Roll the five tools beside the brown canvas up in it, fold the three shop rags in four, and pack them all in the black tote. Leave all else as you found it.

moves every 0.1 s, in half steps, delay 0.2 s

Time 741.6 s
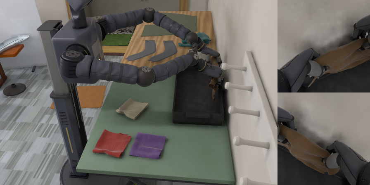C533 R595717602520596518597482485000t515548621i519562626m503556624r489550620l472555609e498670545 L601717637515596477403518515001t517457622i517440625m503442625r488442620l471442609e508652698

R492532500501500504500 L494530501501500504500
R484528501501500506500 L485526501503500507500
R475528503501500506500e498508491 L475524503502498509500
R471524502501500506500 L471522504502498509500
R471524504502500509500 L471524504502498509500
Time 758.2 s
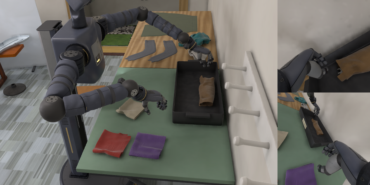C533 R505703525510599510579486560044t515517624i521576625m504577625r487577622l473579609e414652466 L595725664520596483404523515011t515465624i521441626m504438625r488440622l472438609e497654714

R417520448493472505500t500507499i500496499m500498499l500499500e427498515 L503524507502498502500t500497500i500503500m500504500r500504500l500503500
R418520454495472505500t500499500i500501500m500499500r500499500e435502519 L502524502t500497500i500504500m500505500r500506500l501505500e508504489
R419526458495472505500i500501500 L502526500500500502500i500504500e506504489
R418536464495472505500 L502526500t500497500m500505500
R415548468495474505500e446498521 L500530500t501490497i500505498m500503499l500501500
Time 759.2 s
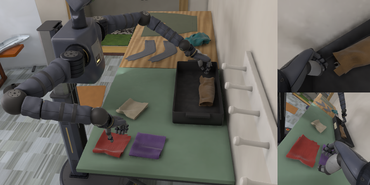C533 R461721502502600502541497591040t515519624i521574625m504574625r487575622l473577609e379649476 L595740666518597483403520514000t515453622i523449625m504450624r488450622l472447609e500661709

R476520497498494502500 L500508500
L500502500m500499500
Lt500504500
Lm499499500
Li500501499
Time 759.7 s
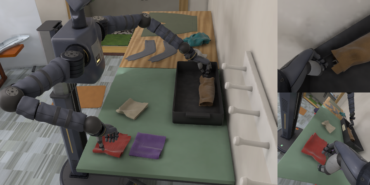C533 R451729500500600500531500595040t515519624i521574625m504574625r487575622l473577609e376647478 L595743666518597483403520514000t514453622i522448626m504450625r488450622l472447609e500663708

hold
L500502498
L501506496t500503501
L501508494
L500508492
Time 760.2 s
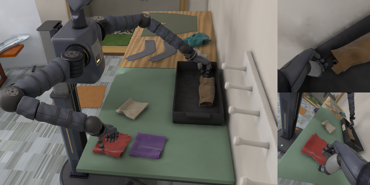C533 R451728500500600500532500595040t515519624i521574625m504574625r487575622l473577609e376647477 L595744666518597483403520514000t514454621i522448625m503450624r488450622l472447609e501663708

L500506490
L500504490i500500501m500499501
L500504490
L498504491
L498502491500502498500
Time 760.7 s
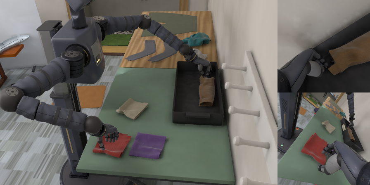C533 R451728500500600500532500595040t515519624i521574625m504574625r487575622l473577609e376647477 L596745663518597484403520514000t514455621i522448626m503449625r488450622l472447609e501665707

L498500489
L499500487
L497502487i500501499
L497502487t502487495i499508496m501504498r500504500l500504500
L499500487t504474487i497515492m501508495
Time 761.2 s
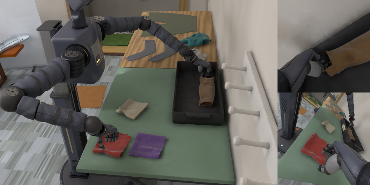C533 R451728500500600500532500595040t515519624i521574625m504574625r487575622l473577609e376647477 L595746660519597484403521515000t513457622i522448626m503448626r488450622l472447609e501667706

L498500489t505472485i498516492m501509495
L498500489t504480490i499511495m501507496
L498500489t506478488i500513494m502509495
L498498489t507475486i498514493m502510495
L497500487t505479489i496510495
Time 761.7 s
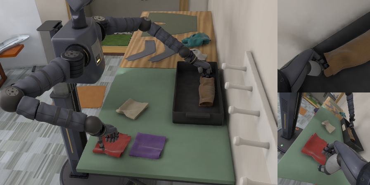C533 R451728500500600500532500595040t515519624i521574625m504574625r487575622l473577609e376647477 L595746657519597483403521515000t512450620i521453624m503448625r488453622l472451609e501668706

L497500487t504487494i498508496m501508496
L497500487t504495498i499505498m501506497
L498500489
hold
L498500498
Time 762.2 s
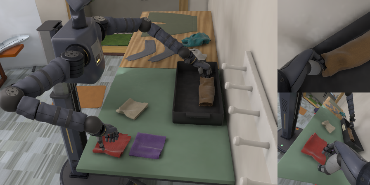C533 R451728500500600500532500595040t515519624i521574625m504574625r487575622l473577609e376647477 L594746654519597483403521515000t513447620i521453624m503447626r488453622l472451609e501670705

hold
L500500500
R500504500 L501500504
R498520502 L503498517e502488502
R497536505 L506498532
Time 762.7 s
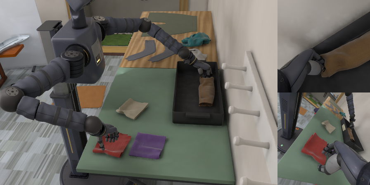C533 R451728500500600500532500595040t515519624i521574625m504574625r487575622l473577609e376647477 L594746654519597483403521515000t513447620i521453624m503447626r488453622l472451609e501670705

R496548507502498500500 L507494542498498502500
R497552505e519512488 L507492546t504494498r500499500
R497548504 L505480542t503499500i500502499m501504498r500497500l500498500
R497538504500500498500 L503470535t503509503i500495501m501500499r500492500l500494500
R498528502 L498458528t502515504i500491501m501497499r500490500l500493500
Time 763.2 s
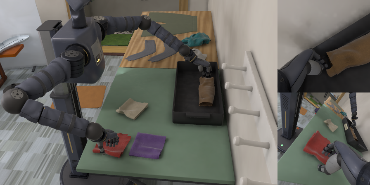C533 R451738501499600500531500595040t515519624i521574625m504574625r487575622l473577609e380649475 L595745662518597483403521514000t513448620i521453624m503447626r488453622l472451609e501666707

R500520500 L495454523t502515504i500491501l500493500
R500514502 L495456515l500495500
R500508502 L496466509e496470509
R500504500 L497480504t502515505i501491504m500499501
Lm500499501
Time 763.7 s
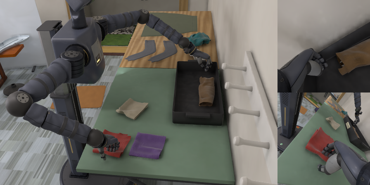C533 R450746502500600501531499595040t515519624i521574625m504574625r487575622l473577609e384650473 L595735669518597483403521514000t512449619i521451622m503444625r488443622l472442609e498657712

Lt502515504
hold
Li500499500
R498502498504500499500
R499504496509502498500
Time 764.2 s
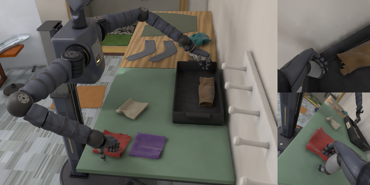C533 R450746502500600501531499595040t515519624i521574625m504574625r487575622l473577609e384650473 L595732670518597483403521514006t514463623i522443626m503443626r488442622l472441609e498654713

R498504498511502496500 Lt501500501
R498504500509500496500 Lt501499501i499501499
R500502498
hold
R500500500
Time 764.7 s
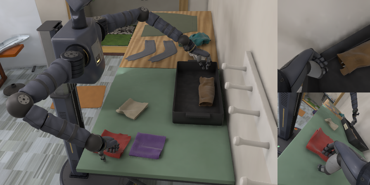C533 R450747502503600508531492595040t515519624i521574625m504574625r487575622l473577609e384651473 L595732670518597483403521514006t515464624i521443626m503443626r488442622l472441609e498654713

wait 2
Rt500501500m500499500r500499500l500499500
R500500502502500500500t500503500i500499500r500494500l500494500
R501502504t501508499i500497500m500498500
R503504505t500501500i500499500m500499500
R503502505t500504500i500497500m500498500r500497500l500497500
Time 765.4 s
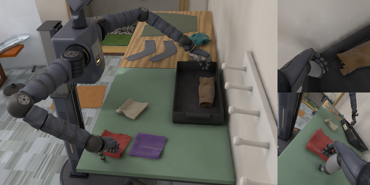C533 R450747502503600509531491595037t515521624i521574625m504573625r487571622l473573609e384651473 L595732670518597483403521514005t515463624i521443625m503443626r488442622l472441609e498654713

R501500504t500508498i500496499m500497499
R501500504t500510498i500495499m500497499r500498500l500498500
R501500506i500496500m500497500r500498500l500498500
R501500506t500504499i500497500r500498500l500498500
R501500504t499498502i500498501m500497501r500497500l500497500
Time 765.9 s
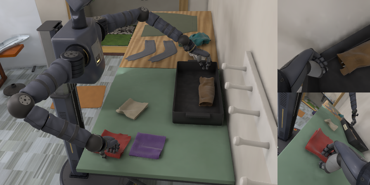C533 R451748503503600509531491595021t516532622i521567625m504569624r487566622l473569609e385651473 L595732670518597483403521514005t515463624i521443625m503443626r488442622l472441609e498654713

R501500504i500497501m500496501r500497500l500497500
R501500504t499498502i500497501m500496501r500497500l500496500
R501498506i500498500m500498500r500497500
R503498507t500505499i500497499m500498499r500495500l500495500
Rt501510498i500495499m500497499l500496500
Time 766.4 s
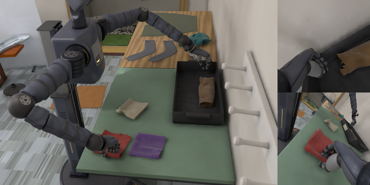C533 R451747504503600509531491595018t515530624i521563626m504564626r487562622l472564609e386651472 L595732670518597483403521514005t515463624i521443625m503443626r488442622l472441609e498654713

R501500504t501510497r500497500l500497500
R501500504t500502501i500497501m500496501r500498500l500497500
R501502504i500497501m500496501r500495500l500495500
R501504504t499499501i500496500m500495500r500495500l500495500
R501504504t500503501i500494500m500494500r500494500l500495500
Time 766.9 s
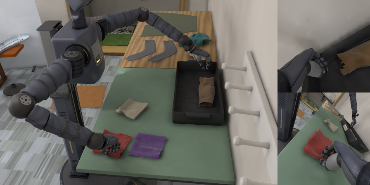C533 R452747506503600509531491595006t515537624i521558626m504559626r487556622l472558609e386651472 L595732670518597483403521514005t515463624i521443625m503443626r488442622l472441609e498654713

Rt500504500i500494500m500495500r500494500l500495500
Rt500506500i500494499m500495500r500494500l500495500
R500506500t500502499i500493498m500494499 L500500498
Ri500496499m500494500
Rt500507498m500499499
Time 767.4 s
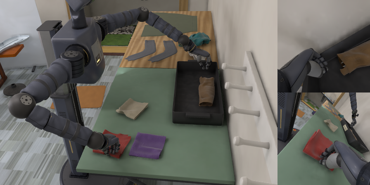C533 R452747506503600509531491595001t515537626i521553626m504552626r487548622l472550609e387651472 L594732670518597483403521514005t515463624i521443625m503443626r488442622l472441609e498654713

Rt501512497i500494498m500499499
Rt501517495i499492497m500499498
Rt501517495
Rm500497499
hold
Rt501515495
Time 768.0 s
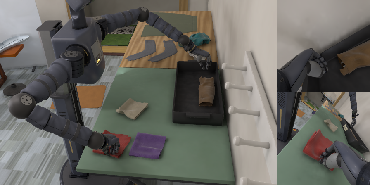C533 R452747506503600509531491595000t515539625i521553626m504551625r487547622l472549609e387651472 L595732670518597483403521514005t515463624i521443625m503443626r488442622l472441609e498655713

R500500502i499490497 L500488500502502500500t500501500i500499500m501499500r500499500l500499500
R503486507502498500500 L498462500504506499500
R505472515504498499500t501515495 L492438498504510499500t500503500i500497500m500497500r500497500l500497500
R506460522507498497500i500491497 L481428502506516499500l500497500e476474528
R507454524507498497500 L467428499506524499500t500506500i500495500m500495500r500495500l500494500
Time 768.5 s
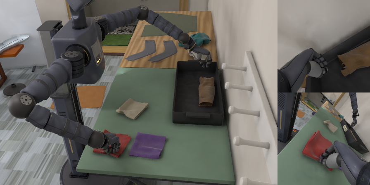C533 R453744508503599510530489595000t515539625i520551626m504551626r487547622l472549609e386651472 L594725670518597484404521519008t515464624i521442625m504442626r488441622l472440609e497650714

R509456526 L448436495506532501500l500496500
R511460527 L430446485507536504500t500506500i500494500m500494500r500494500l500494500
R511462527500498500500 L414456480507538506500
R509462524 L405466476507538506500t501506500i500494500m500494500r500494500l500494500
R508464522 L403480475507538504500
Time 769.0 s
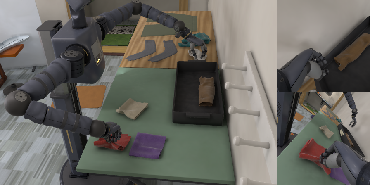C533 R455733515504599513529487595000t515540625i522551626m504551626r487547622l472549609e383649474 L578709667512598486413517546023t514472624i521435625m504434626r488434622l472432609e485646725

R508466518500498500500 L405490476507538504500t500504500i500496500m500497500r500497500l500497500e460500526
R509466516498498502500 L409498475507538504500i500498500e465500521
R509466516 L414502474507540504500t500502500i500498500m500498500r500498500l500498500e470504518
R507468516 L414502474507540504500r500499500e472504515
R507468516498498500500 L412504473507538504500t500502500i500499500m500498500r500498500l500498500
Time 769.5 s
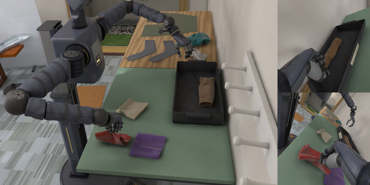C533 R457723520503599512528488595000t515540625i522551626m504551626r487547622l472549609e382649474 L553706660506599490435511575033t515477624i521429625m504430626r488429622l472427609e474646732

R507468514498498502500 L410504471508538502500i500499500
R508468512498498502500 L411504469508538502500t500502500i500498500m500498500r500498500l500498500
R508468512 L411506469507538504500
R506470509498498500500 L414508470505536503500r500499500
R505474507 L420508471505532503500t500501500
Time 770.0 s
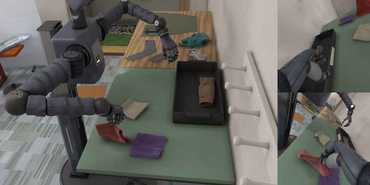C533 R459715524502599510526490596000t515540625i522551626m504551626r487547622l472549609e382649474 L529707653502600496465504594038t515479624i521427625m504427626r488426622l472424609e468648735

R505480507498498502500 L432506473506528501500t500501500i500499500m500499500r500499500l501499500
R503484505 L445506478504524501500
R504490501 L464506486502516502500l500499500
R502494500 L483502494
hold
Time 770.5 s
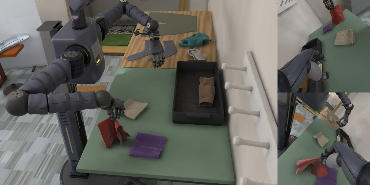C533 R460709525502600508525492596000t515540625i522551626m504551626r487547622l472549609e383649474 L512709647500600500488500599040t515480624i521426625m504426626r487425622l473423609e468649735

L500500500500500500500
hold
hold
hold
hold
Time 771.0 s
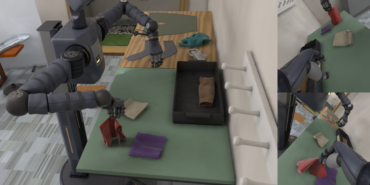C533 R460709525502600508525491596000t515540625i522551626m504551626r487547622l472549609e383649474 L512709647500600500489500599040t515480624i521426625m504426626r487425622l472423609e468649735

hold
hold
hold
hold
hold
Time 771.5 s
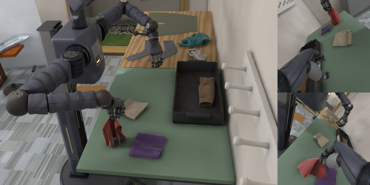C533 R460709525502600508525491596000t515540625i522551626m504551626r487547622l472549609e383649474 L512709647500600500489500599040t515480624i521426625m504426626r487425622l472423609e468649735

R500500500
hold
hold
hold
hold
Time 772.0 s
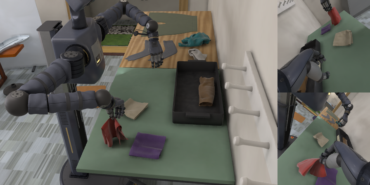C533 R460709525502600508525491596000t515540625i522551626m504551626r487547622l472549609e383649474 L512709647500600500489500599040t515480624i521426625m504426626r487425622l472423609e468649735

R514484503498498500500
R527466506
R542454507496498499500
R552450507496496501500
R560458508496496501500
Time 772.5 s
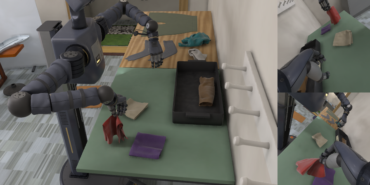C533 R466703526502600507524493597000t515540625i522552626m504551626r487547622l472549609e389650471 L512709646500600500489500599040t515480624i521426625m504426626r487425622l472423609e468649735

R564472507498496500500
R566484506498496500500
R569488502
R573492501496498501500
R575492502e585498495
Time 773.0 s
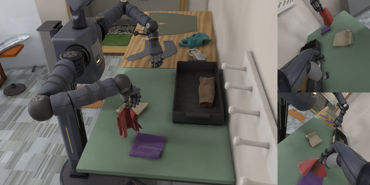C533 R483696528501600504520496598000t515540625i522552626m504551626r487547622l472549609e411651466 L512709646500600500489500599040t515480624i521426625m504426626r487425622l472423609e468649735

R577492502498498500500e582494501
R579494502498498500500e578492506 Le500496500
R579496502496498499500
R579496502496498499500
R579496504
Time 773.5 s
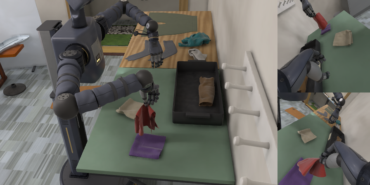C533 R502694528500600502519498598000t515540625i522552626m504551626r487547622l472549609e429650467 L512709646500600500489500599040t515480624i521426625m504426626r487425622l472423609e468648735

R578498508498498500500
R576500510e572494525 Le498500500
R577500512498498498500e570494529
R583500513498498498500e574498536
R584502518e577496543
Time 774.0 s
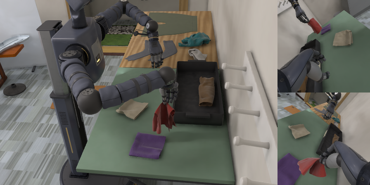C533 R523694530499600500517500599000t515540625i522552626m504551626r487547622l472549609e450650472 L512709647500600500489500599040t515480624i521426625m504426626r487425622l472423609e468648735

R581504521
R574502526
R558504533500498500500
R545504540
R534504552496500499500
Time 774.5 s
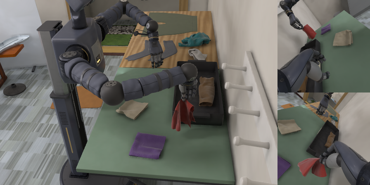C533 R545694536500600500516500599000t515540625i522552626m504551626r487547622l472549609e469650484 L512709647500600500489500599040t515480624i521426625m504426626r487425622l472423609e468648735

R530506563494500499500
R526506573494500499500e538490543
R522510578496500499500e538490545
R516514577494500499500
R511520572494500501500
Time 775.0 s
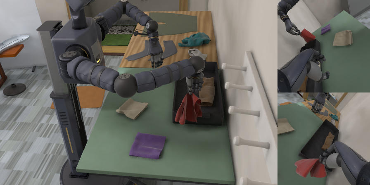C533 R553696552499600496515504599000t515540625i522552626m504551626r487547622l472549609e481650495 L512709647500600500489500599040t515480624i521426625m504426626r487425622l472423609e468648735

R510530568494500501500
R511540564494500501500
R510548561492500500500
R508552559492500500500e525510548
R507554555494500501500
